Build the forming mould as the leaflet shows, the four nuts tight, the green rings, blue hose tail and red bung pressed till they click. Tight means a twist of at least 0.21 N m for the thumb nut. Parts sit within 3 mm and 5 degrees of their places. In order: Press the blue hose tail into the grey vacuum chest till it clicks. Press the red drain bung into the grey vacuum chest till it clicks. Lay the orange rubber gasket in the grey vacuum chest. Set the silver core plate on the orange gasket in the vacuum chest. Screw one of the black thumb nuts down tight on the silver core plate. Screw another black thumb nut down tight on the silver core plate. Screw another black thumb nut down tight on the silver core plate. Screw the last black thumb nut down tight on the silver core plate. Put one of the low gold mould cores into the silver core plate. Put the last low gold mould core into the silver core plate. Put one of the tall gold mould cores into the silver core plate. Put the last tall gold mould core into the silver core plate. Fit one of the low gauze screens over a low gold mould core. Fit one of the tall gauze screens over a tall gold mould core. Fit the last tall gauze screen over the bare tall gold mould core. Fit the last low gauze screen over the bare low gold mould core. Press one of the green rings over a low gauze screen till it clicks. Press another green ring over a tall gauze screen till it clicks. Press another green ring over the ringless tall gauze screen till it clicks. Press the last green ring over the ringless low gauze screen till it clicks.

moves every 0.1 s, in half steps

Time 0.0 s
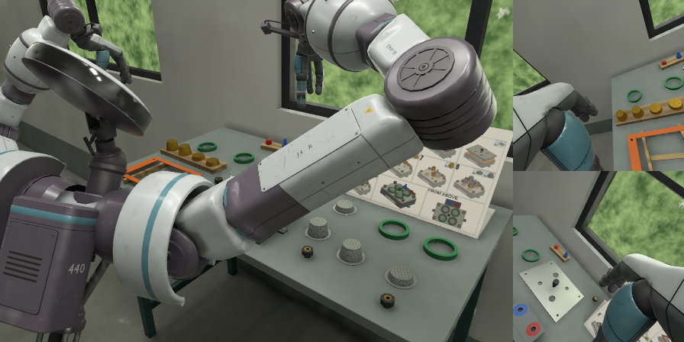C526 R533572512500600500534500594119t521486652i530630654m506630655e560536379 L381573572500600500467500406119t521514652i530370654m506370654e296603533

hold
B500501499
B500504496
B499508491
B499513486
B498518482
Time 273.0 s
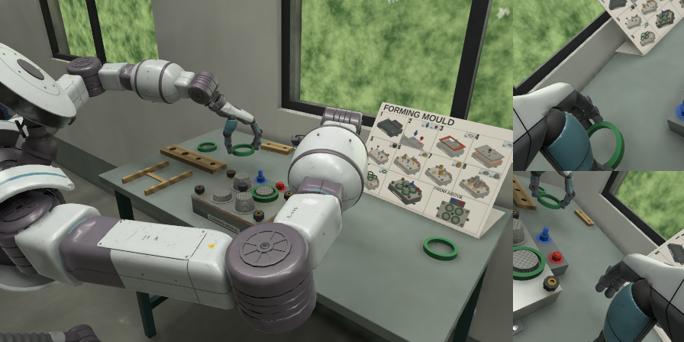C526 R547632486497600500520500598092t521502653i533614655m509614655e503593357 L484632571501600500408501461073t522488653i533395655m508395654e350573601

R623508444500520496500e500506496 L503464367498516502500e542466479
R621510444500520496500e502504502 L503468367498514502500e546470479
R621510444500520496500e503502508 L503474367498512500500e551468474
R621512444498520496500e506502515 L502480373498512500500e553470472
R621512444498520498500e511504523 L502492391e550476474
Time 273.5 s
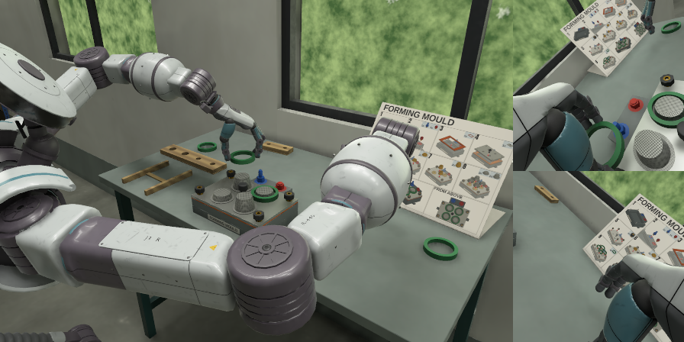C526 R578634472498600500537500593092t521502653i533614655m509614655e503594358 L485625537500600500404500472073t522488653i533395655m508395654e362564595

R621514444500518498500e513504529 L503502413498506500500e542484479
R621518446500516496500e514504537 L501512439e531494487
R615520449500514496500e519504546 L500516464500504500500
R604524454498512496500e515506547 L500514486
R586526462498508496500
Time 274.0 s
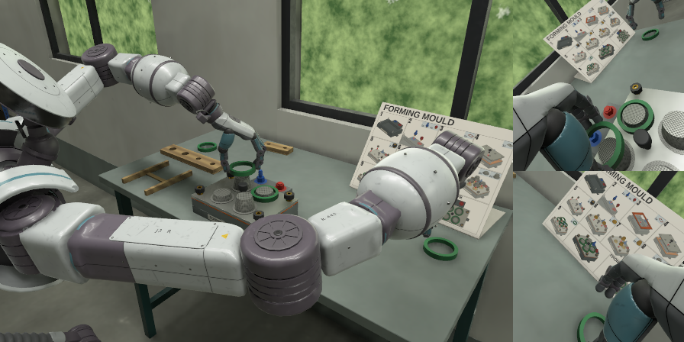C526 R607639458498600501549500587092t521502653i533614655m509614655e507595369 L485627523500600501403500476073t522488653i533395655m508395654e369563591

R560528475498506496500 L500500500498500500500
R535522486 Lt501462493m500520496
R513514494500502498500
L498500500
hold
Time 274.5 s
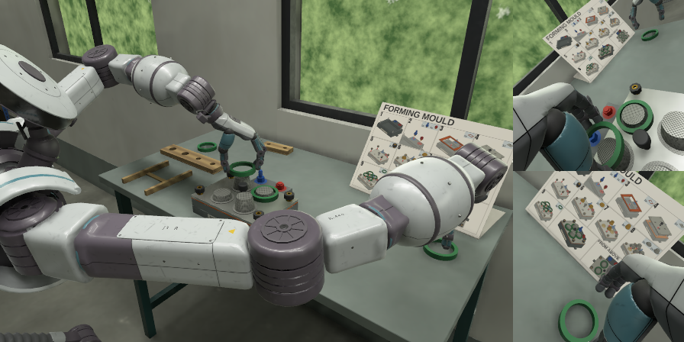C526 R616643454499600500552500586092t521502653i533614655m509614655e509597374 L485627523500600500403500476073t521488653i533395655m508395654e369563591

R500500502
L500502500
L498512496
L497524494
L497532494
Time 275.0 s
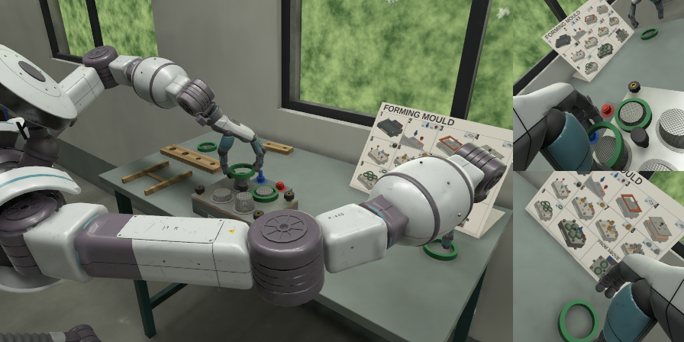C526 R616643454500600500552500586092t521502653i533614655m509614655e509597374 L485629523500600500403500476073t521488653i533395655m508395654e370565592

L498534498e504510504
L500534500e504510504
L500532500e504512504
L498534500e504516504
L500530500
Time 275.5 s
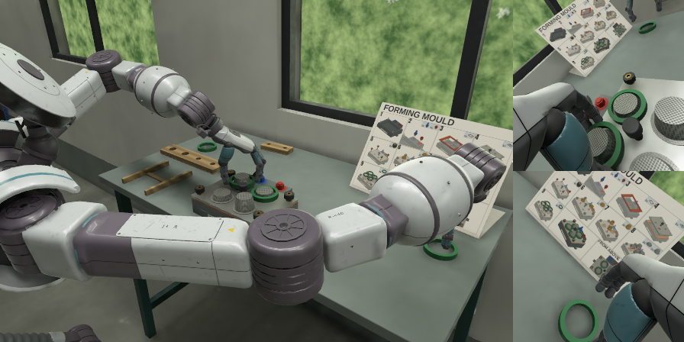C526 R616644454500600500552500586092t521502653i533614655m509614655e509597374 L484638522500600500403500476073t521488653i533395655m508395654e371568592

L500524500
L500516500
L500512500
hold
L500510502t503461493
hold
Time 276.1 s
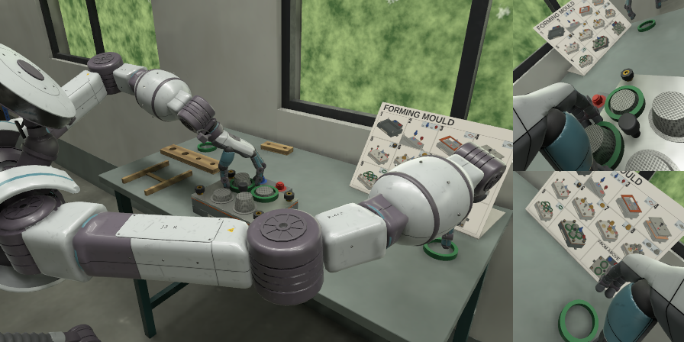C526 R616643454500600500552500586092t521502653i533614655m509614655e509597374 L484641522500600500403500476073t521488653i534395655m509395654e372570593

L502502500500500500500
hold
hold
hold
L500500500
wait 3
R500502500 Lt504463494i498519498m500518497
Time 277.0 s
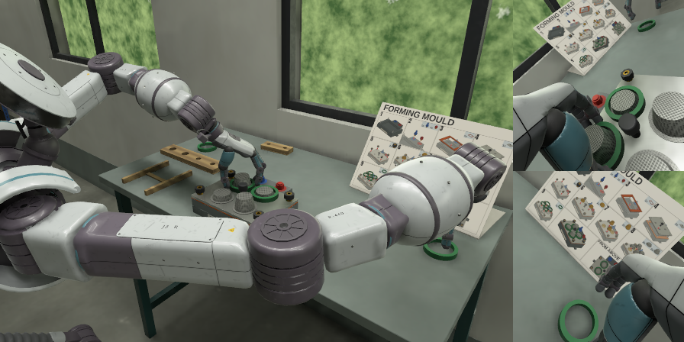C526 R616643454500600500552500586092t521502653i533614655m509614655e509597374 L484640522500600500403500476073t521489653i533395655m509395654e372570593

R496516504 Lt502482499i499509500m500509499
R493530511 Lt500501500i501500500m500501500
R491538513 Li500499500m500499500
R491536511
R495536507500500498500 Lt500499500i500499500m500499500
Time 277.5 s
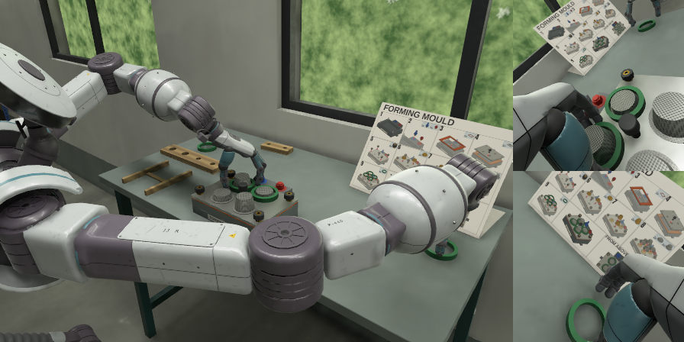C526 R614651456500600500552500586092t521502653i533614655m509614655e509600373 L485640522501600500403500476077t521491653i534393655m509394655e372570593

R498536504 Lt500501500i500499500m500499500
R500532500 L500490500t500505500i500495500m500495500
R500526500 L500478502i500494500m500495500
R500512500 L500458502t501502500i500497500
L498448500t501499500i500501500m500501500
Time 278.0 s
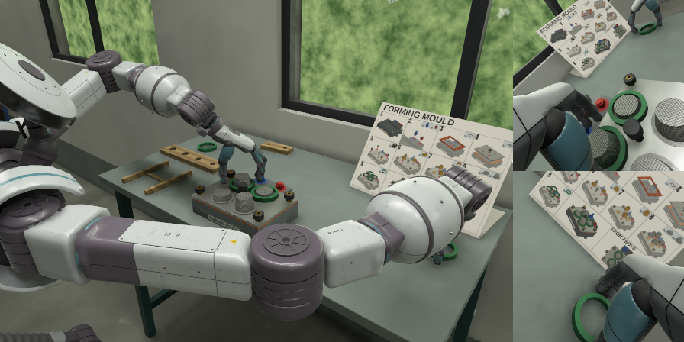C526 R614657456500600500552500586092t521502653i533614655m509614655e509603372 L485635522501600500403501476086t521495653i534388655m509388655e371568592

L498452500i500503500e491476495
L500468500e493478495
L502484500t500499500
hold
hold
Rt500501500i500499500m500498500
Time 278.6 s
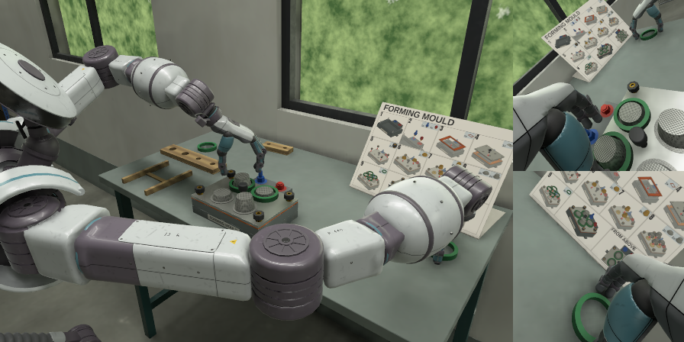C526 R614657456500600500552500586092t521502653i533614655m509614655e509603372 L484629522500600500403500476083t521494653i534391655m509390655e370564591

Rt500504500i500496500m500495500
Rt500508500i500493500m500492500
Rt500510500i500490500m500490500
Rt500511500i500489500m500489500
Rt500498500i500489500m500500499
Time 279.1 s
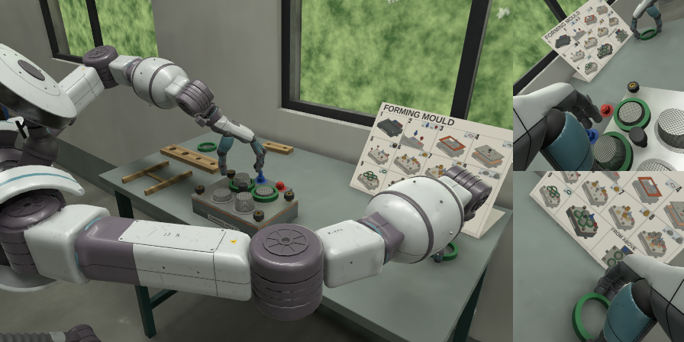C526 R614657456500600500552500586076t521509653i533605655m509605655e509603372 L484629522500600500403500476083t521494653i534391655m509390655e370564591

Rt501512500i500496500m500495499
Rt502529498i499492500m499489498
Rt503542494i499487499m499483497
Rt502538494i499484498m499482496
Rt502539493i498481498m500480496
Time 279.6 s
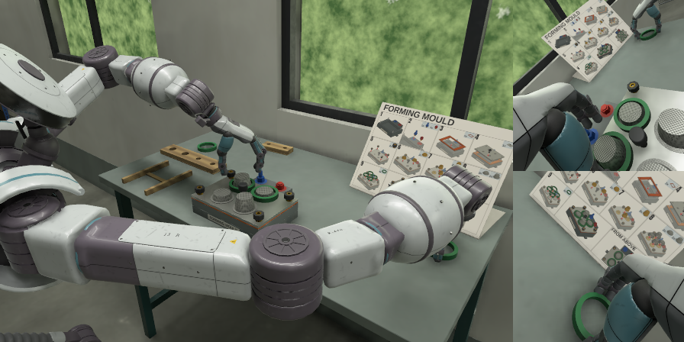C526 R614657456500600500552500586073t522512654i534605655m508604654e509603372 L484629522500600500403500476083t521494653i534391655m509390655e370564591

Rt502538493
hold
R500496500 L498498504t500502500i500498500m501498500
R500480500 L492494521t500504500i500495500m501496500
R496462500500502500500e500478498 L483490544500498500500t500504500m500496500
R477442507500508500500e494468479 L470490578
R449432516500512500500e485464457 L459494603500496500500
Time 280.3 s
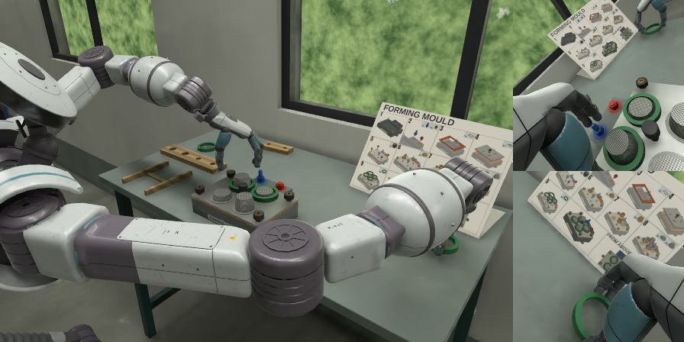C526 R613650457500600500553500585072t522512653i534605655m508604654e508599371 L482627530500600500403500475091t521497653i534386655m509386655e362565595

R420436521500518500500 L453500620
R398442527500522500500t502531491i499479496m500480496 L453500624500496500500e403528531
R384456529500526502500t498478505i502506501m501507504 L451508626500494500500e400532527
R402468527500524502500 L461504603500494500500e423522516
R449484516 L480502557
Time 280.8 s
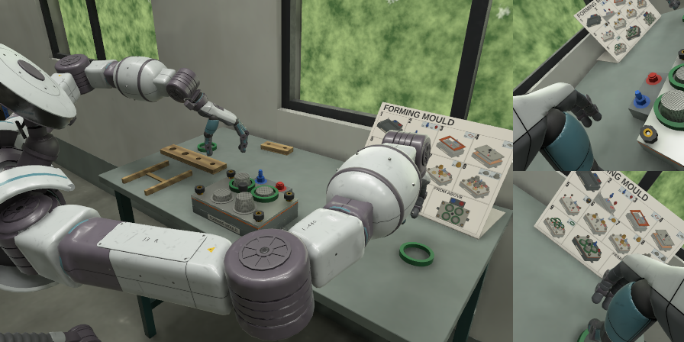C526 R589637463501600500569499573038t522532652i533590654m509590654e502594355 L470628561501600499404500471091t521498653i534386655m509386655e338572602

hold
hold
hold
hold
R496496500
